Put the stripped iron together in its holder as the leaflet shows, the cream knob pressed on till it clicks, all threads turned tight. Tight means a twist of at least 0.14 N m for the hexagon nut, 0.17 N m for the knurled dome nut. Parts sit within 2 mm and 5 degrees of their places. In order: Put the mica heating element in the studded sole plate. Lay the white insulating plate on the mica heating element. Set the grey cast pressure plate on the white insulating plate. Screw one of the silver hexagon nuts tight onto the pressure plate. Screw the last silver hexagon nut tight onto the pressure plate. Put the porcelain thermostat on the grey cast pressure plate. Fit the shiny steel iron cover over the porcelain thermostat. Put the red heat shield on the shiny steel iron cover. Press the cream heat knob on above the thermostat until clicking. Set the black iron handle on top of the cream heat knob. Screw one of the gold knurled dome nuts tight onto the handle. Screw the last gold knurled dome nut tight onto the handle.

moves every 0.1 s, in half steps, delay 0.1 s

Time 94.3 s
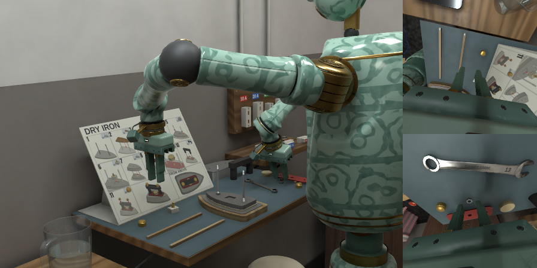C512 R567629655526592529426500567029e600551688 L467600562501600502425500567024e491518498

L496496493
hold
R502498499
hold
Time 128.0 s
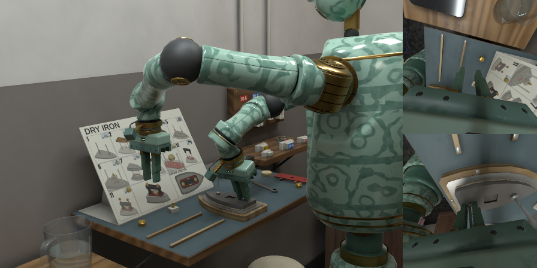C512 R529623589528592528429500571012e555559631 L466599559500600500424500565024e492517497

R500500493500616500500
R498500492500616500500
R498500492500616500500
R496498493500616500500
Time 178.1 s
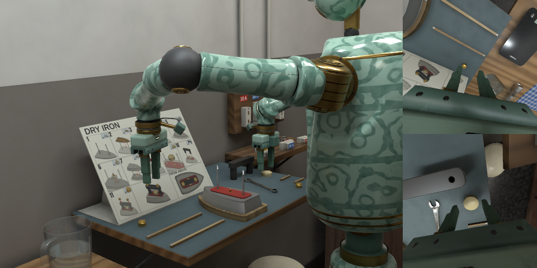C512 R558628680500600499566501575054e624547694 L465599559500600500456500410036e491521495

hold
hold
R504508500
R507516500503498501500
R507522500
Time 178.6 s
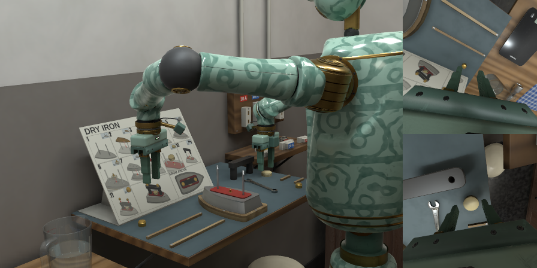C512 R558628680500600500566500575054e624547694 L465599559500600500456500410036e491521495

R503522501
R502518499
R500510500
hold
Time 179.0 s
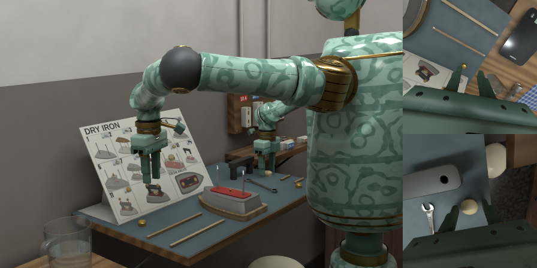C512 R559633680500600501565500576054e624549694 L465599559500600500456500410036e491521495

hold
R502500499500500500460
R502500499500500500460
R500498500500500500460
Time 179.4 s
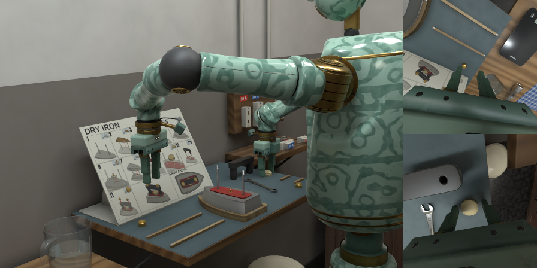C512 R558633680500600501565500576048e624550694 L465599559500600500456500410036e491521495

R500498500500500500490
R500498500500500500490
R502500499500500500490
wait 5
R498476497
R495456487
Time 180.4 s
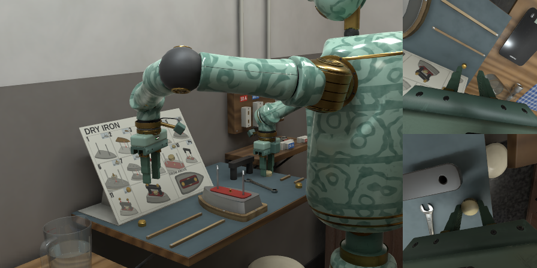C512 R559633680500600501565500576037e624550694 L465599559500600500456500410036e491521495

R479456456
R465470421
R453478400
R453482395
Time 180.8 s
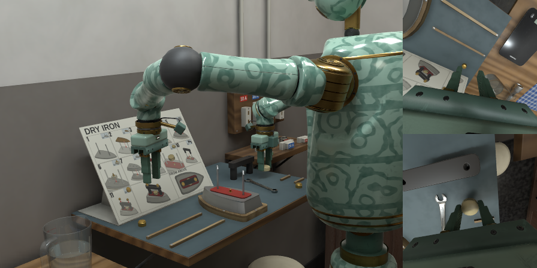C512 R555626672500600501565500576037e620548694 L466599559500600500456500410036e491521495

R453482395e413498481
R456482396
R453480395
R453482395
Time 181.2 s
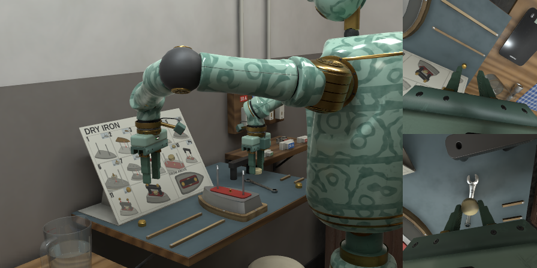C512 R544622650500600501565499576037e602548690 L465599559500600500456500410036e491521495

R453482395
R452482398
R452482398
R455482399497500499500
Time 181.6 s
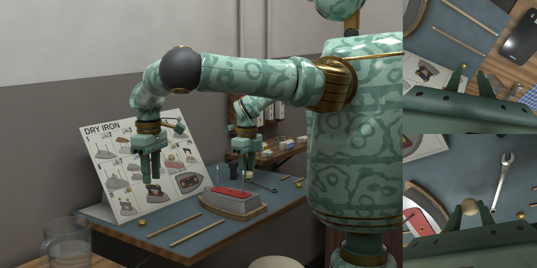C512 R534618628500600501565499576037e582547680 L465599559500600500456500410036e491521495

R458482404
R461484414
R471488434
R479492456
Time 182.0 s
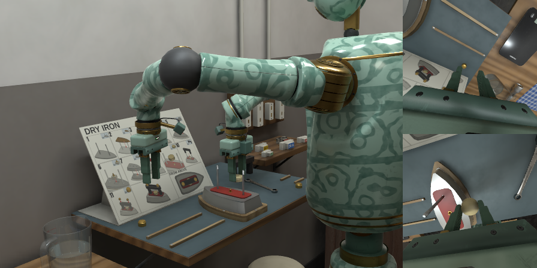C512 R525615608500600500565500576037e567545665 L465599559500600500456500410036e491521495

R490496478
hold
hold
hold
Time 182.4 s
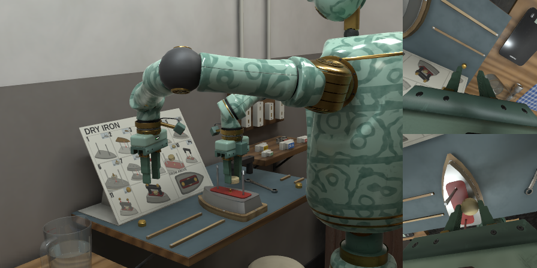C512 R522614602500600500565500576037e563545660 L465599559500600500456500410036e491521495

hold
R497500488
R494502478
R490504471
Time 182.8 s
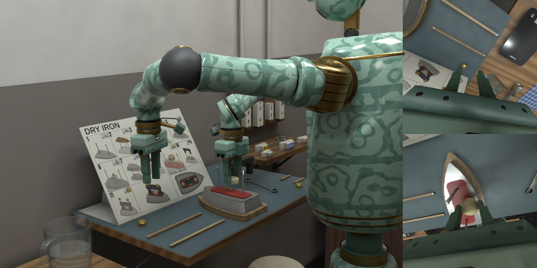C512 R522614601500600500565500576037e563545660 L465599559500600500456500410036e491521495

R490504471
R493508481
R498510489
R501508497
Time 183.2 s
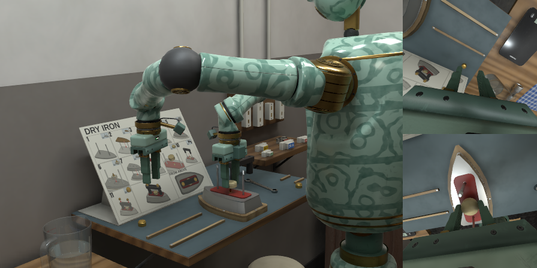C512 R520616596500600500565500576037e560546655 L465599559500600500456500410036e491521495

hold
hold
hold
R500504500
R500510500
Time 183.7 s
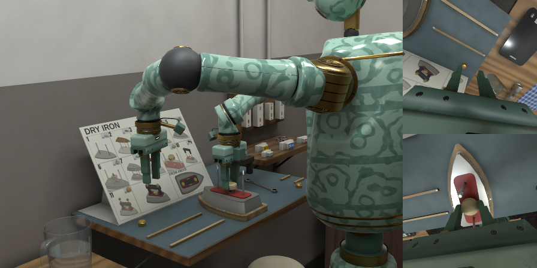C512 R520617596500600500565500576037e560547654 L465599559500600500456500410036e491521495

R502512499e502516496
R502512499
R500512500
R500512500
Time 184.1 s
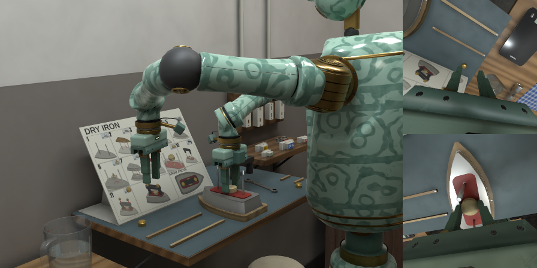C512 R520619596500600500565500576037e560549654 L465599559500600500456500410036e491521495

R500516500
R500520500
R502524499
R502528499
R502530499
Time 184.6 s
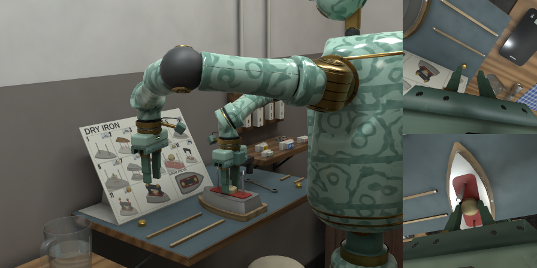C512 R520620596499600500565500576037e560550654 L466599559500600500456500410036e491521495

hold
hold
hold
R502518499
R502510499
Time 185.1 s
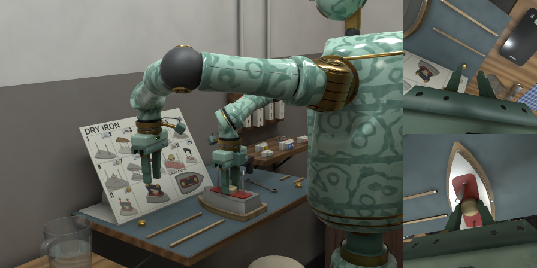C512 R520620596499600500565500576037e560550654 L466599559500600500456500410036e491521495

R502504499
R502498499
R502496499500500500500
hold
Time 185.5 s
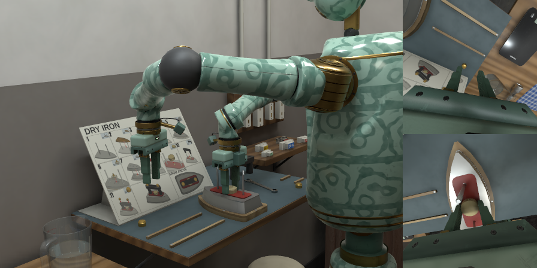C512 R520620596500600500565500576037e560550654 L465599559500600500456500410036e491521495

hold
hold
hold
R502500499500500500515
hold
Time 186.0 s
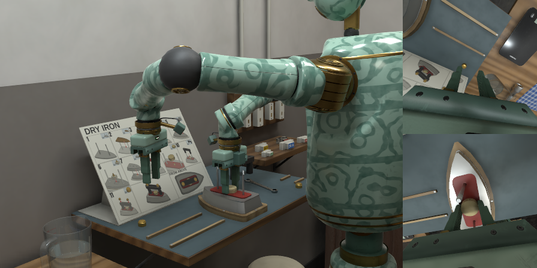C512 R520620596499600500565500576037e560550654 L465599559500600500456500410036e491521495

hold
hold
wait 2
R500480500
R501460506500496500500
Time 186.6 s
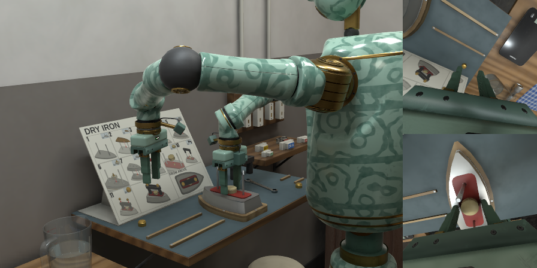C512 R520620596500600500565500576052e560550654 L465599559500600500456500410036e491521495

R505454532500482500500
R513464562500468500500
R518480587500454500500
R519492600500448500497
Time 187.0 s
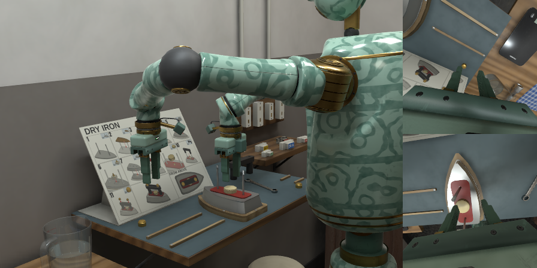C512 R521611604499600500552500585052e563545660 L465599559500600500456500410036e491521495

R518498603500444500500
R518500603500444500500e567520563
R519502605500444500500
R519502605503444501500
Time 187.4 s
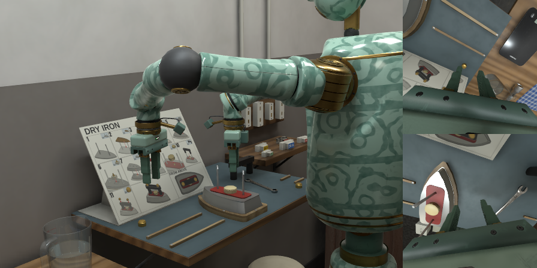C512 R525611626499600499515501599049e576547674 L465599559500600500456500410036e491521495

R519500605503444501500
R518500603500444500497
R518500603500444500500
R518500603501444502500
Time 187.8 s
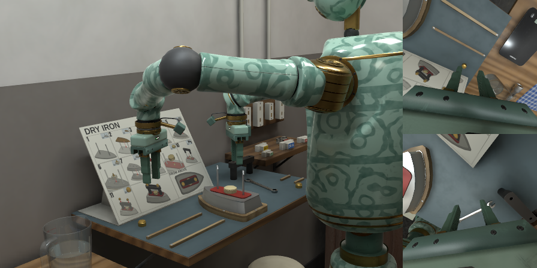C512 R529611648500600499474501597046e590549684 L465599559500600500456500410036e491521495

R519500605501444502500
R518500603501444502500
R516500595503448501500
R514504580503454501497
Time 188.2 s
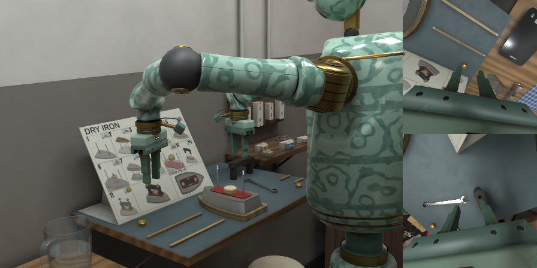C512 R533611669499600499439500579046e602550689 L465599559500600500456500410036e491521495

R509514551501470502497
R504524523
R501518506
R500506500502500499500
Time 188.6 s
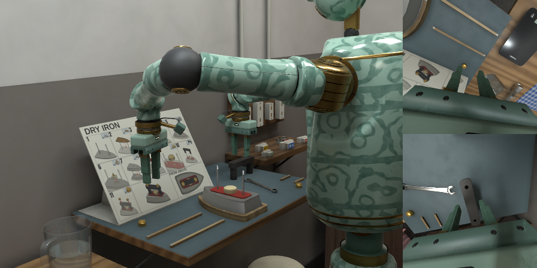C512 R534615679499600499426500567043e606552690 L465599559500600500456500410036e491521495

hold
hold
hold
R500510500
R498522501
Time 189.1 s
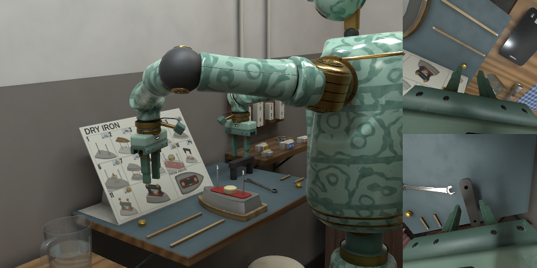C512 R534615679500600500426500567043e606552690 L465599559500600500456500410036e491521495

R498528501
R500526500
R502518499
R502512499
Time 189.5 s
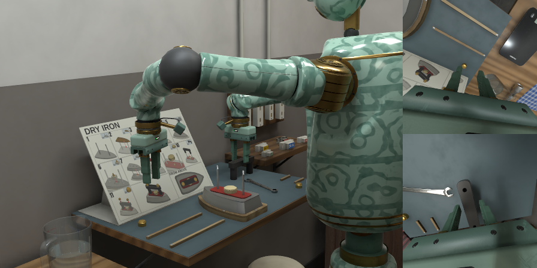C512 R534620679500600500426500567043e605555689 L465599559500600500456500410036e491521495

hold
hold
hold
R500498500500502500493
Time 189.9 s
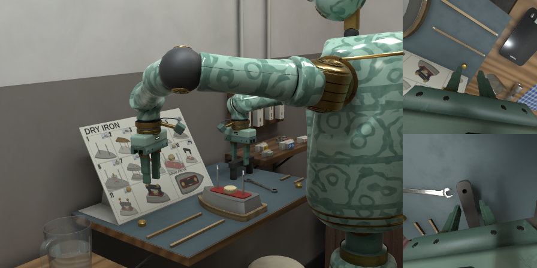C512 R534622679500600500426500567043e605556689 L465599559500600500456500410036e491521495

hold
R500498500500500500493
hold
R502500499500500500493
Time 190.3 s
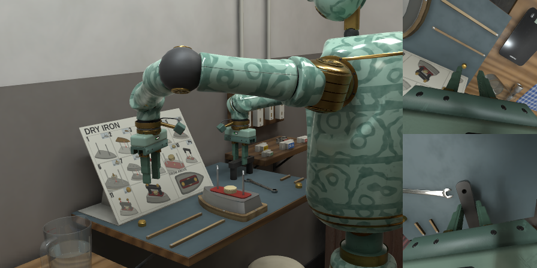C512 R534622679500600500426500567029e605556689 L465599559500600500456500410036e491521495

hold
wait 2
R502500499500500500493
R502500499500500500504
hold
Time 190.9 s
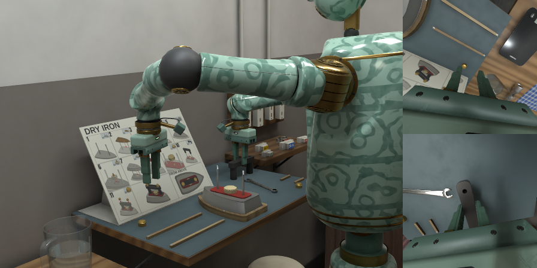C512 R534622679500600500426500567026e605556689 L465599559500600500456500410036e491521495

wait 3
R502480499
R499460491500504500500
R492448463500522500500
R488450431499542498500
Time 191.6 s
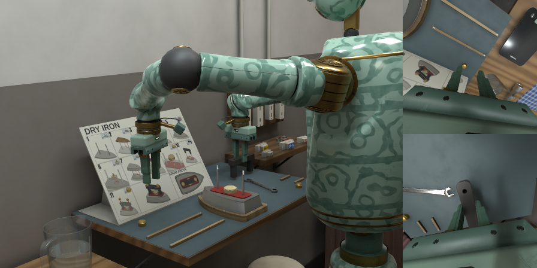C512 R534618678499600500427499568026e605554689 L465599559500600500456500410036e491521495

R483454411499554498500
R481458404499558498500
R482458402499560498500
R484458401500560500500
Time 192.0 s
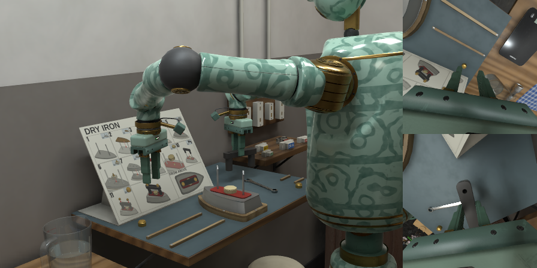C512 R531609662500600500455499589026e598548688 L465599559500600500456500410036e491521495

R484458401500560500500
R482458402499562498500
R482458402499562498500
R482460402500560500500
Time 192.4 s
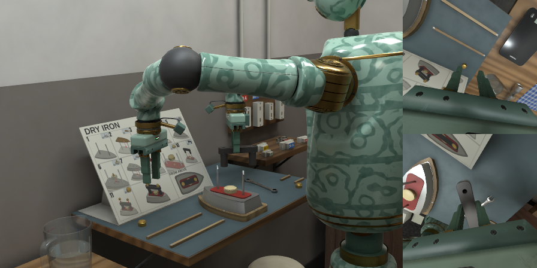C512 R527600641500600501497499600026e586540683 L465599559500600500456500410036e491521495

R482460402500560500500
R483458403499560498500
R484460410499556498500
R486466420500548500500
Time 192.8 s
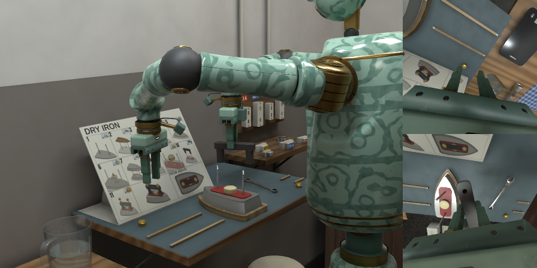C512 R523592621500600501540499592026e572530673 L465599559500600500456500410036e491521495

R490474439500538500500e469474458
R493482460500526500500
R498490480498512501500
hold
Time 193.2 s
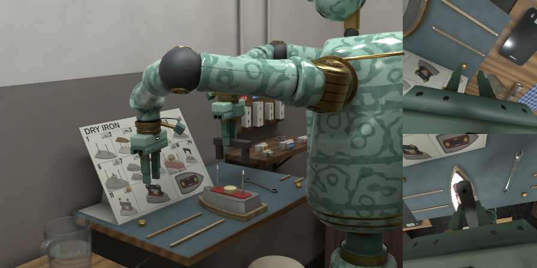C512 R520586607501600501564498577026e565523663 L465599559500600500456500410036e491521495

hold
R500500500500500500500
hold
hold
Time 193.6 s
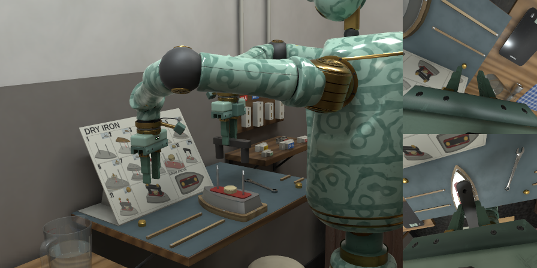C512 R520586607500600501565499576026e564523663 L465599559500600500456500410036e491521495

hold
R499498487
R496500472501502502500
R493502460
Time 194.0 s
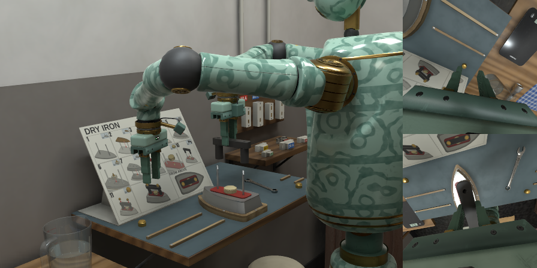C512 R520586605500600501565499576026e564523662 L465599559500600500456500410036e491521495

R491504457
R494506466
R499510482
R500508493500500500500
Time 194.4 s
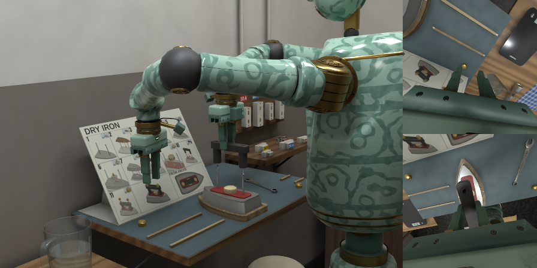C512 R518588597500600502566499575026e560522656 L465599559500600500456500410036e491521495

hold
R500498500
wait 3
R502500499
R502506499
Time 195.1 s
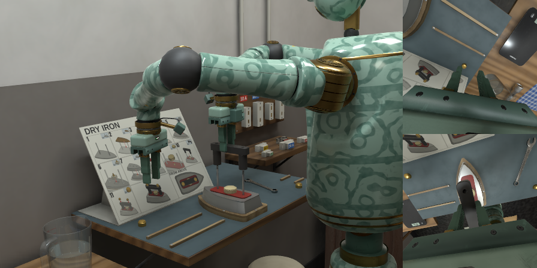C512 R518588597500600502566499575026e559523655 L465599559500600500456500410036e491521495

R502508499
R501510502
hold
R502504499
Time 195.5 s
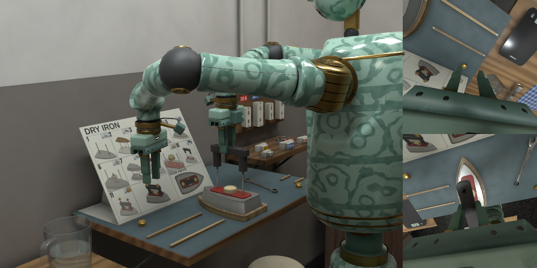C512 R518590597500600502566499575026e559524655 L465599559500600500456500410036e491521495

R502500499
hold
hold
hold
R500514500
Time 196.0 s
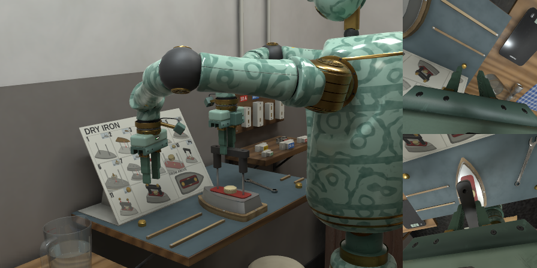C512 R518591597500600502566499575026e559525655 L465599559500600500456500410036e491521495

R500530500
R502542499
R502546499
R502548499
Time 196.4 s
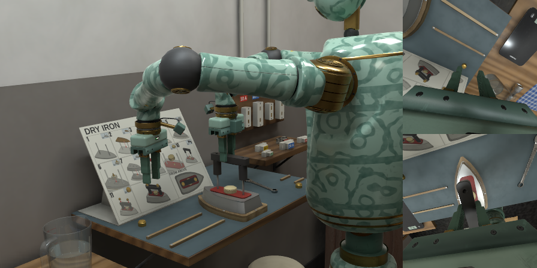C512 R518597597500600502566499575026e559528655 L465599559500600500456500410036e491521495

R502544499
R502534499
R500524500
R501516502
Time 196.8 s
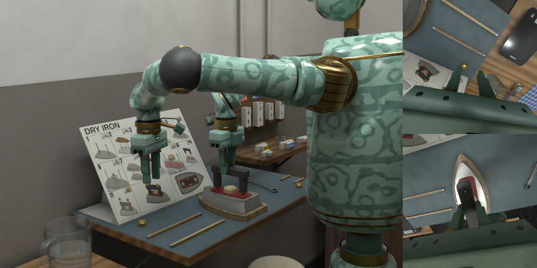C512 R518606597500600502566499575026e558534654 L465599559500600500456500410036e491521495

R502510499
R502504499
hold
hold
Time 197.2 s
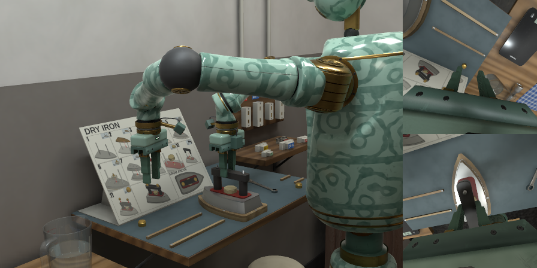C512 R518608597499600502566499575026e558536654 L465599559500600500456500410036e491521495

R502502499500500500518
hold
R500500500
hold
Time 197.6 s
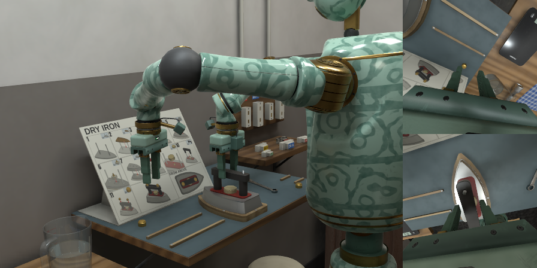C512 R518608597499600502566499575044e558536654 L465599559500600500456500410036e491521495

hold
hold
R502480499 L492518507500494500500
R505460504500496500500e505482509 L484542516500488500500
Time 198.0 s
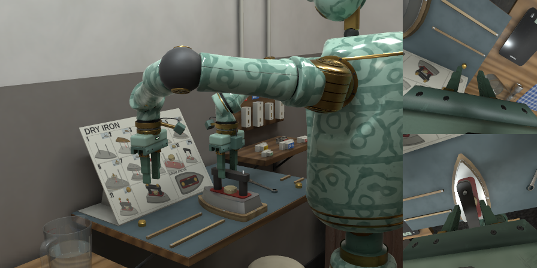C512 R518608597499600502566499575044e558536654 L465599559500600500457500410036e491521495

R517452525500478500500 L474568527500480500500
R534458547500456500497 L468584532500474500500
R549470569500434500500 L466590533500472500500
R556480581499420498500 L470582529501476502500
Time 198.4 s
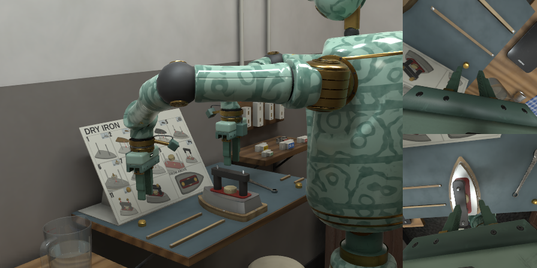C512 R523599604498600502548499588041e562532660 L459614564501600500471500404036e489529504

R560488588499414498500 L481564518501484502500
R562490587500414500500 L491546508
R564490586500414500500e588526572 L499524503
R562488587500414500497
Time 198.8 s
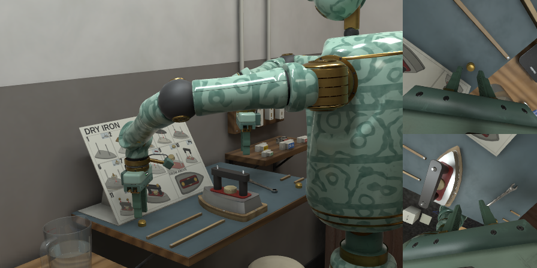C512 R535596621498600500489500599041e577535677 L456627568501600500480500402036e489539512

R563490588502414499500
R563490588502414499500
R562490587502414499500
R562490587502416499500
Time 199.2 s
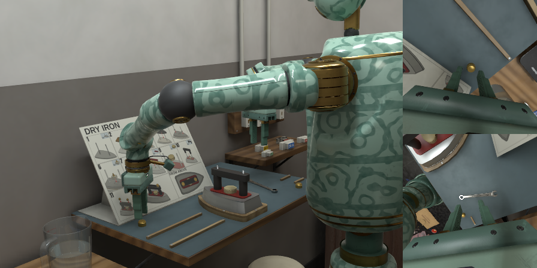C512 R547594639498600499434499575038e597539689 L456627568500600500480500402036e489540512

R558490580502422499500
R550492570502430499500
R537494552502448499497
R526496536502464499497
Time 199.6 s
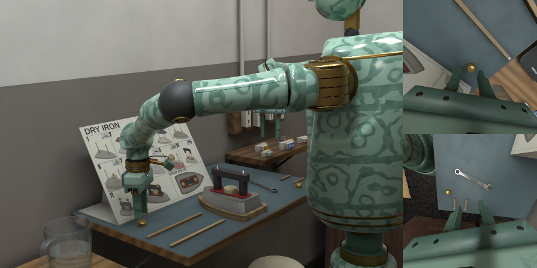C512 R559592655499600500405499530038e618540694 L456627568500600500480500402036e489540512

R513496518500482500500
R506498506500494500500
hold
hold
